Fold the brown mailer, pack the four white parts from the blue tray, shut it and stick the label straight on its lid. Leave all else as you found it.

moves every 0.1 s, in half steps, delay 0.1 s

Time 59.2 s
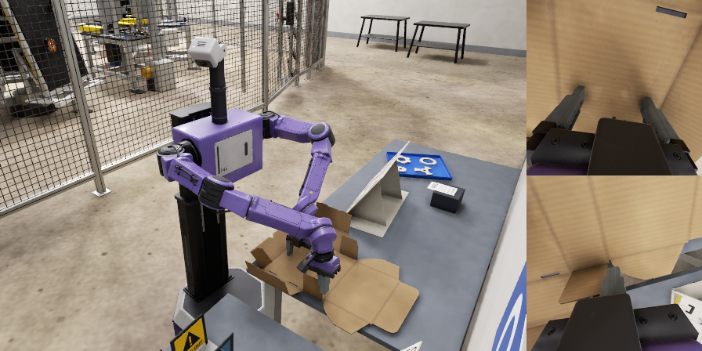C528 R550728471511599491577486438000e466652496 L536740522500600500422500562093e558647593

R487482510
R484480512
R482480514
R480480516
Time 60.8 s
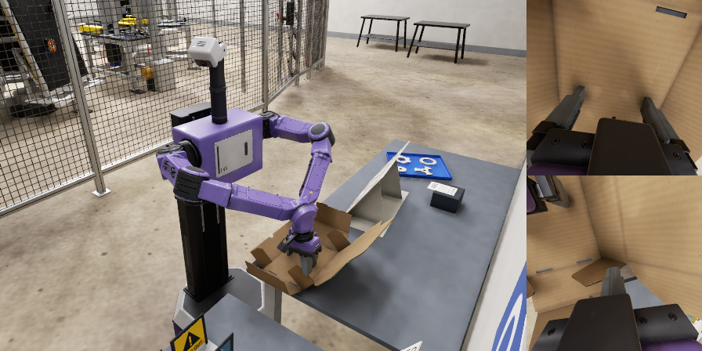C528 R536719482515598488577480439000e449640487 L536740522500600500422500562093e558647593

R460522531493500491500
R462524529495500491500
R466526526495500493500
R473526519
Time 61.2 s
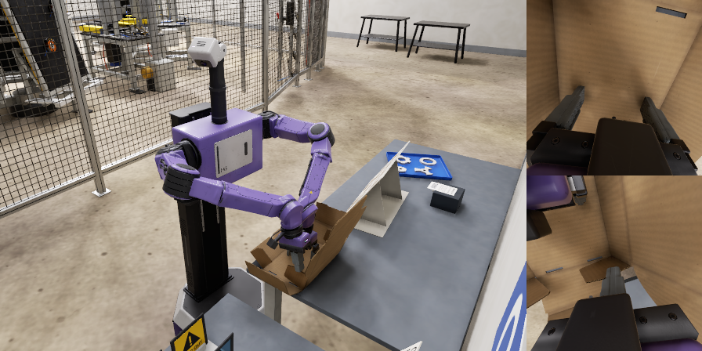C528 R530720487520597484575474440000e443637486 L536740522500600500422500562093e558647593

R480524514 L500512500
L500476500
L500436500
L500394500e507436523
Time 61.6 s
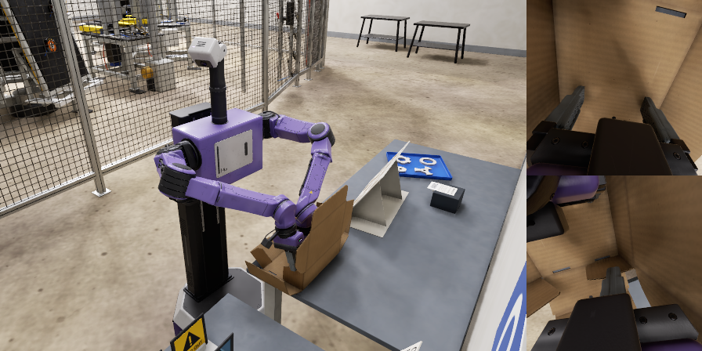C528 R527722489522596483575472440000e440636485 L536740522500600500422500562094e558647593

L502368502500500500494e508428529
L503370521
L509382543500500500487
L513412576
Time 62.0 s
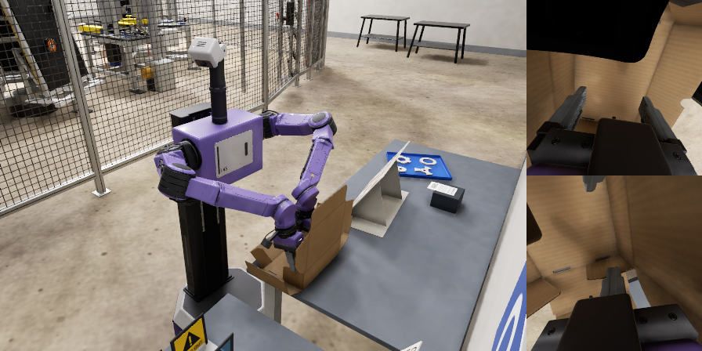C528 R527722490522596483575472440000e440636485 L537719525500600500422501563075e560634599

L517442605502500500487e540446598
L518468625e544460610
L521484636502500502487e545474621
L521492640e540480626
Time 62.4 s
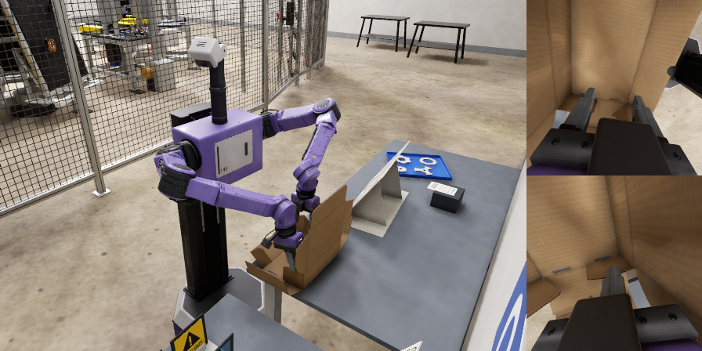C528 R527722490522596483575472440000e440636485 L539712539501600499422501563049e565628610

Re500510498 L519496633e533488623
L513498600e520494593
Le511498556
hold
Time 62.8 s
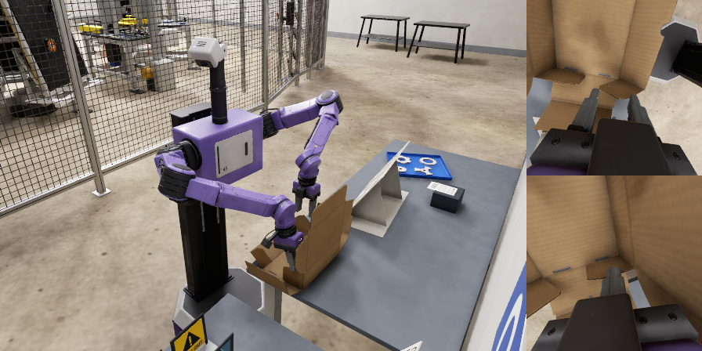C528 R527722490522596483575472440000e439636485 L542711557500600499422501563049e570625629

L501502508
hold
hold
L502522500
L504542499
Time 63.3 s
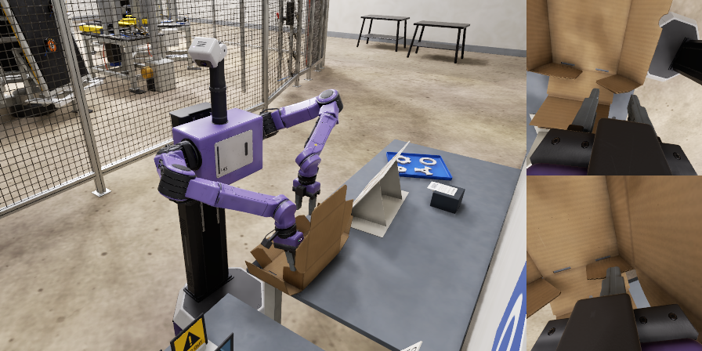C528 R527722490522596483575472440000e439637485 L542711559500600500422500563049e571625632

L506550497
L509540493
L520524484
L534512474e503516488
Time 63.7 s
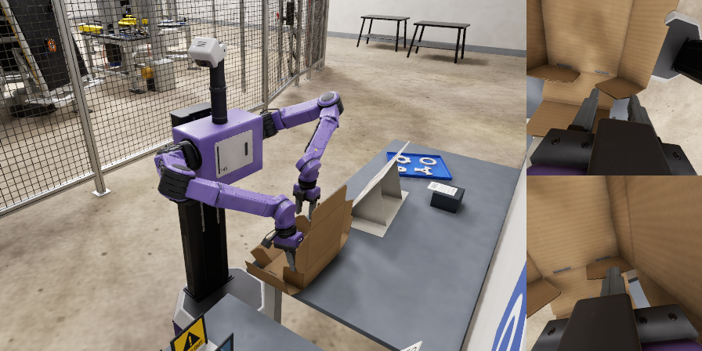C528 R527722490522596483575472440000e439637485 L542716559500600500422500563049e571627630

L545508463e504520484
L552512458
L554518456
L554524456500500498500
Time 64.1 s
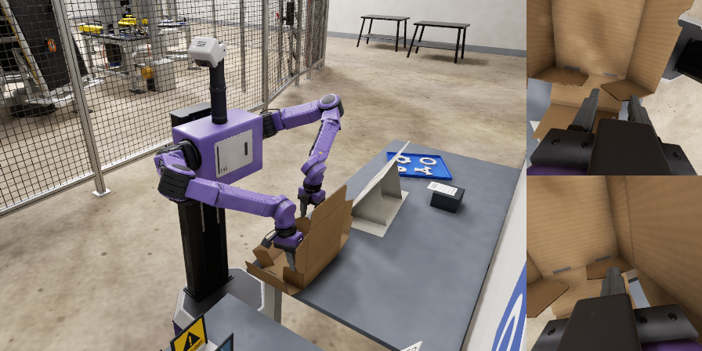C528 R527722490522596483575472440000e439637485 L547717555499600500422500563049e572629628

L552530458
L549536462
L536532472
L522528483
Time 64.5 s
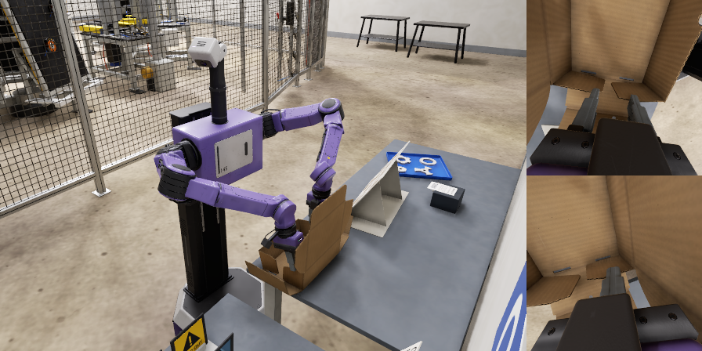C528 R527722490522596483575472440000e439637485 L556721548499600500422499563048e572633623

hold
R498504500 L504518497
R487466506
R474424515502504500500e463458503
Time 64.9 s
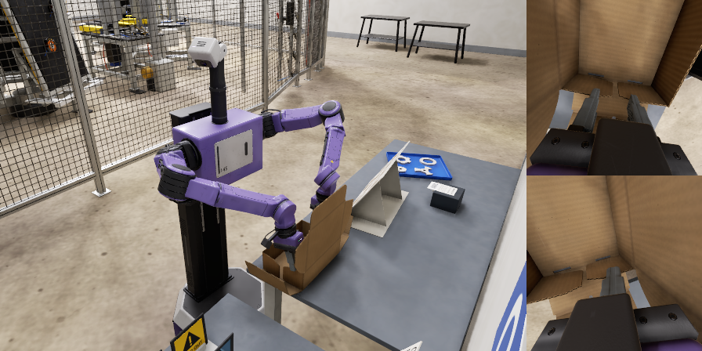C528 R527722490522596483575472440000e439637485 L558722546500600500422500562047e572634622

R460388517506518503500e449442506 L500514500
R448380512511538507500e446438509 Le504512501
R440408494523566513500
R434444478530592518500
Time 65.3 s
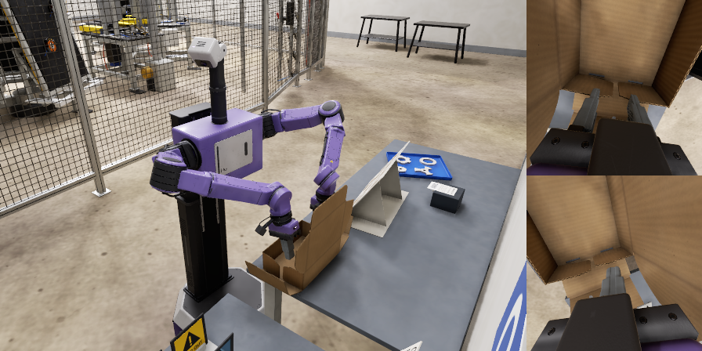C528 R522709492520596483571474435000e433630485 L558722546501600500422501562048e572634622

R434474461536612521500
R434490451536624519500e479478507
R431502437529630514500e469488502
R429512424519632508500e458494499
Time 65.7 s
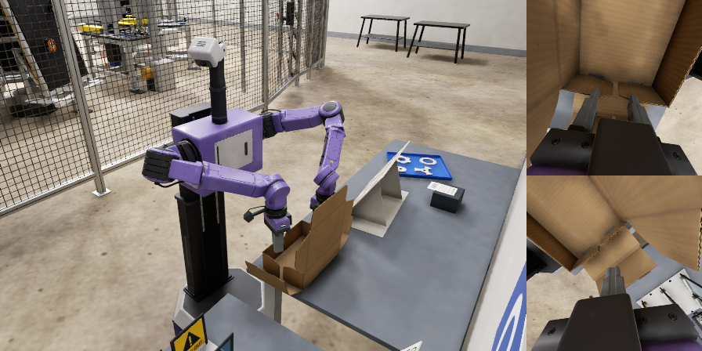C528 R511702487504600495523494403000e428623487 L558722546501600500422501562048e572635622

R428524414510634503500e454496498
R432538415506628503500e458500499
R452572435502602500500e481514494
R473602462500568502500e507528489
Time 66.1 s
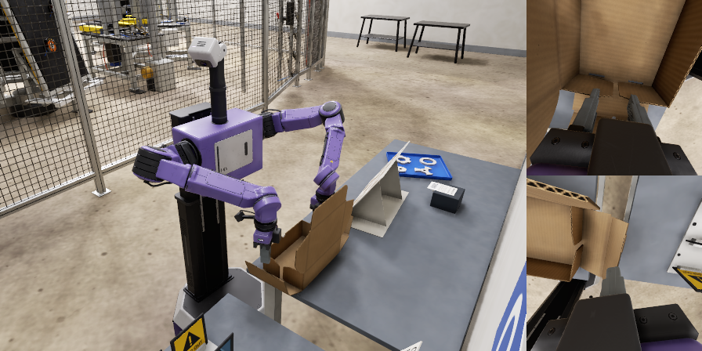C528 R501704477501600500464500407000e422623487 L558722546501600500422501563048e572635622

R490592485500536502500e517526490
R499562496
hold
hold
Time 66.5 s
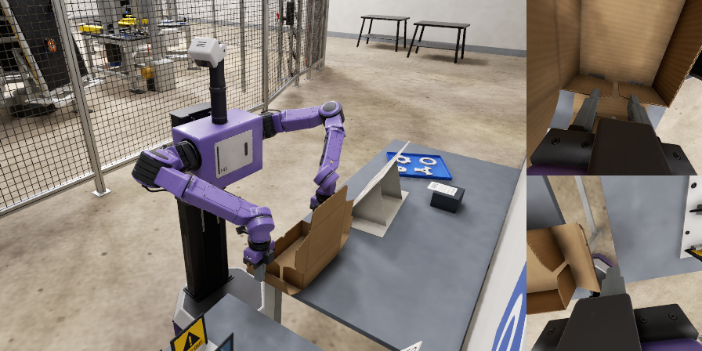C528 R498717472500600500438500421000e423627485 L558722546501600500422501563048e572635622

hold
hold
R502502500500500500500
hold
R505504505500500500510
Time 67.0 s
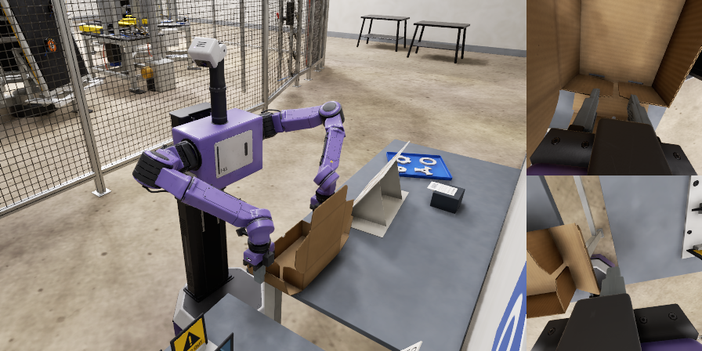C528 R498718472500600500438500422000e424627485 L558722546501600500422501562048e572635622

R513508512500500500507
R526502530
R542488548500500498505
R551474561498502498528
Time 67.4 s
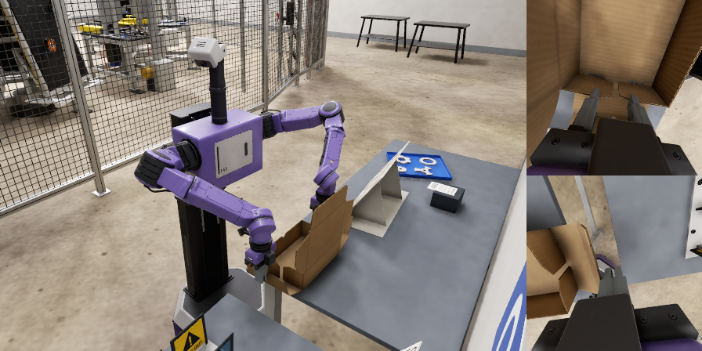C528 R499719474500600500438500422004e425627485 L558722546501600500422501562048e572635622

R554468563e536476515
R552472563496500498516
R553480561497500496500
R552492563497500496510
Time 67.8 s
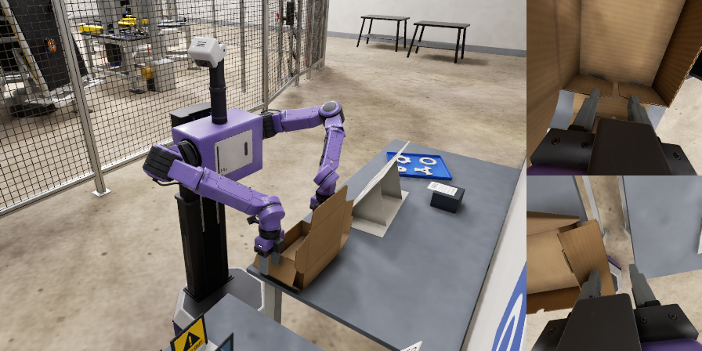C528 R507714484501600498437500422048e431623488 L558722546501600500422501562048e572635622

R552500563497500494500
R549512559495500493526
R544524550493500491500e539498513
R537536539492500487508
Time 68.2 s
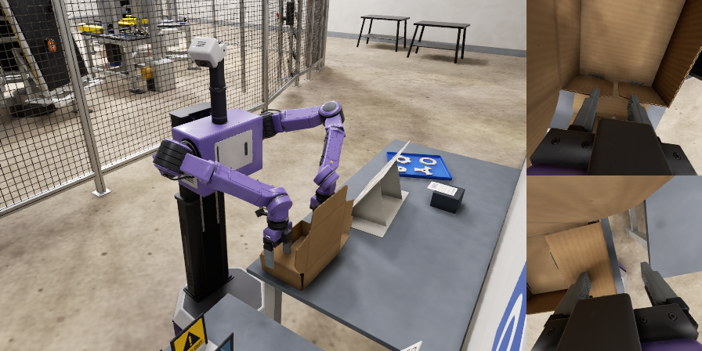C528 R514714493504600496437500422083e437620490 L558722546501600500422501562048e572635622

R533546526488500484500
R530554514486500482492
R528562506484498480500
R522564499484498480476
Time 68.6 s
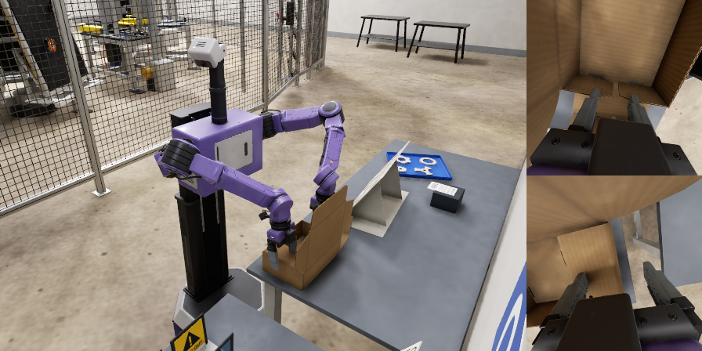C528 R520721497513598489437500422084e444621492 L558722546501600499422501562048e572635622

R517564492483500478500e528510506
R514558488482500480473e528512506
R512552485478500481500
R504548482477498487490
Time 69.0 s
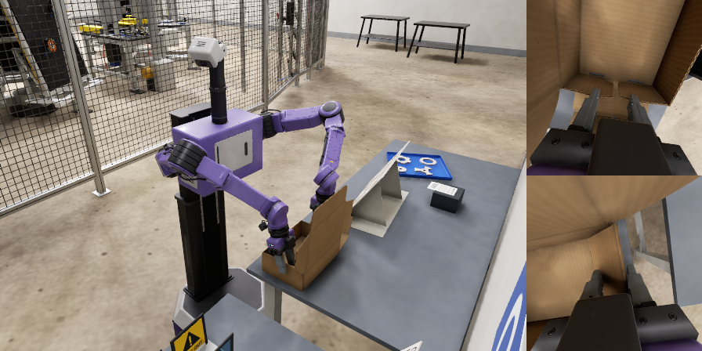C528 R522729496523595481437499422041e447622493 L558722546501600499422501562048e572635622

R500542482475498489478
R496534485479498493500
hold
hold
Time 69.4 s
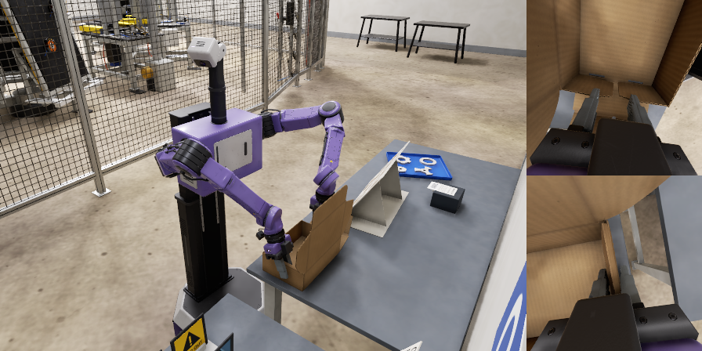C528 R522734494529591471438495422021e451622495 L557722546500600500422500563048e572635622

hold
hold
R501510496498502502497
hold
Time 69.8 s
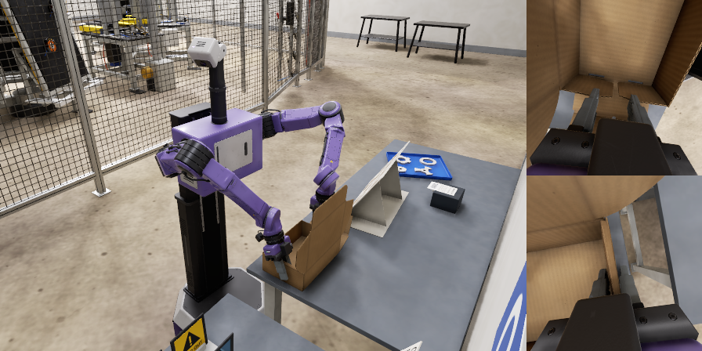C528 R521735494530590470438494422021e452623495 L557722546500600500422501563048e572635622

hold
hold
hold
hold
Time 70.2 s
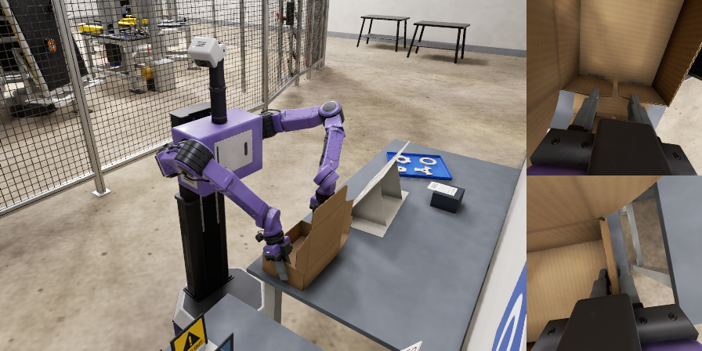C528 R521735494530590470438494422020e452623495 L557722546500600500422501563048e572635622

hold
R501512494495500505500
R497518492493500507503
R497522492
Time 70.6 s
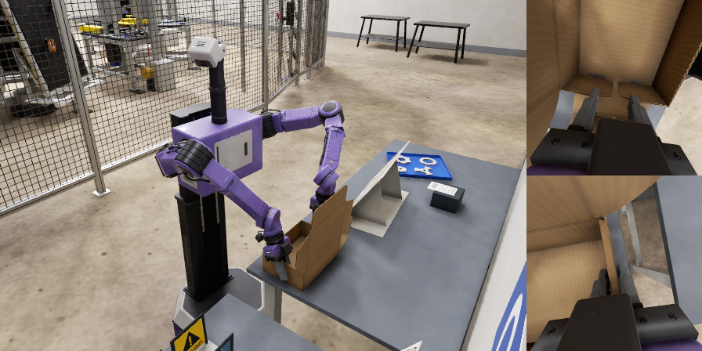C528 R521735494530590469438493422020e452623495 L557722546500600500422501563048e572635622

R497524492493500505500
R499522494
R499524494498500502489
hold
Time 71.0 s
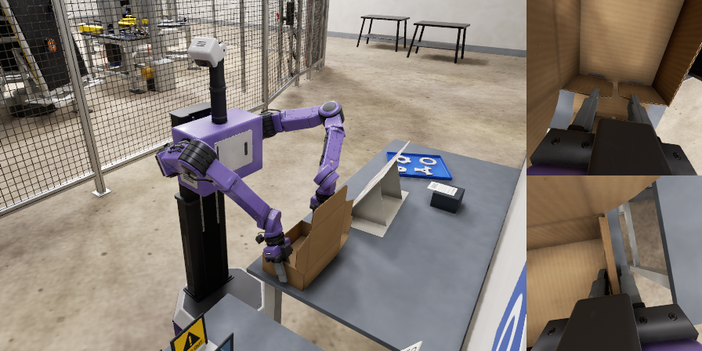C528 R521737493527590467438490422019e454624496 L558722546500600499422501562048e572635622

R502520496
hold
hold
R502518496496498501495
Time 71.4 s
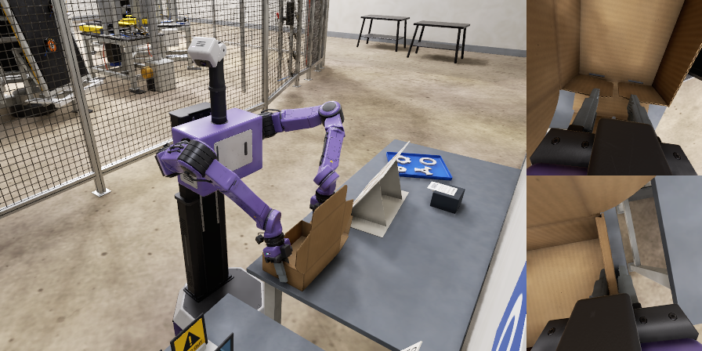C528 R521737493528591468438491422017e454624495 L558722546501600499422501562048e572635622

hold
hold
R502526496
R502532496
R502534496
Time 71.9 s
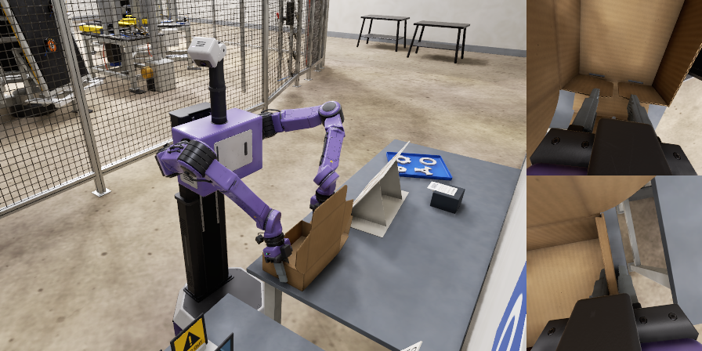C528 R521737493528591468438491422016e454624495 L558722546501600500422501562048e572635622

R502538496
hold
hold
hold
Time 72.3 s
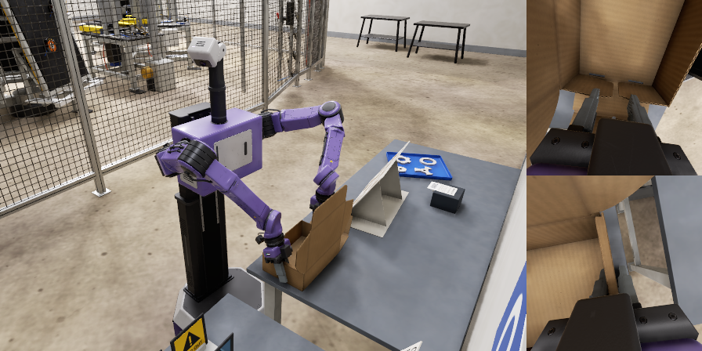C528 R521737493527591468438491422017e454624496 L558722546501600499422501562048e572635622

hold
hold
R503532494494498501508
hold
R503534494494498499510
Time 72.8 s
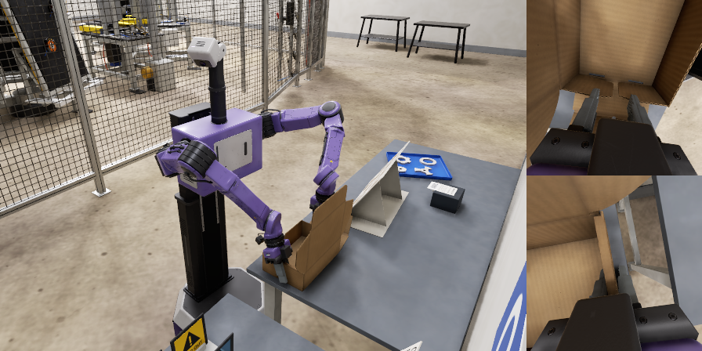C528 R521738493527591469438492422017e454624496 L558722546501600499422501562048e572635622

R503534494494500499505
hold
hold
hold
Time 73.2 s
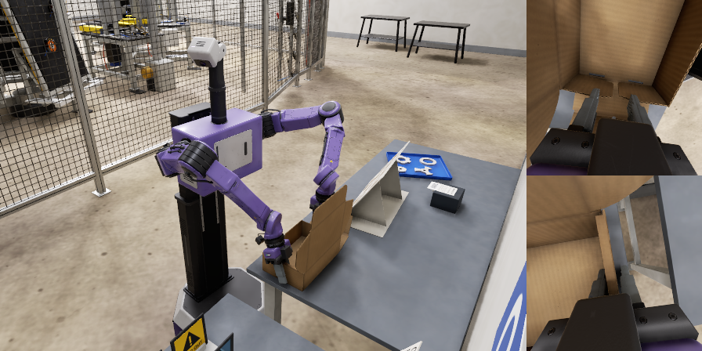C528 R521738494526591469439491421023e455624496 L558722546501600499422501562048e572635622

hold
hold
R506520497501502490500 L502470500
R508510499508502483477 L502426502502498502496
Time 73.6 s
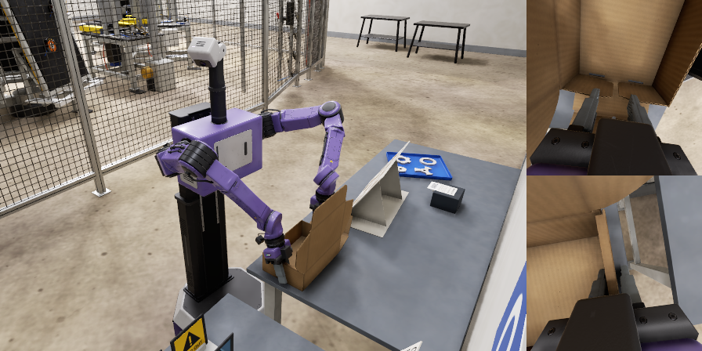C528 R521738494526592470439491421023e455624496 L558722546501600499422501562048e572635622

R508508499510502483500 L507386505502484500500e488440531
L513370512500464500490
R503508492 L523398527500434500500
L533436540500406500490e488446551
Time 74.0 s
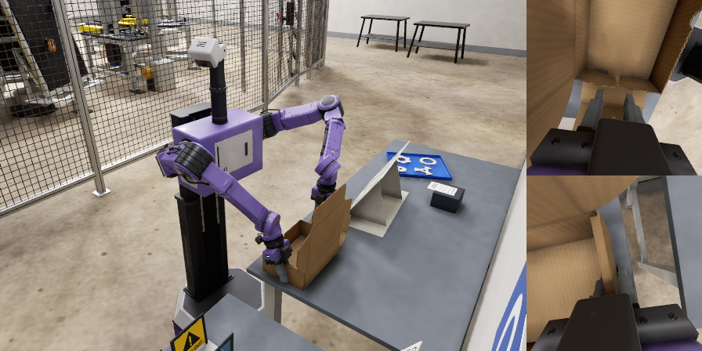C528 R521738495531592476438500421014e451625494 L558710547500600500418500558034e571628626

L540470551502386502500e489456551
L545488556502376502490e489464551
L549502563502374500500e489468553
L554510567502372500493e491474557
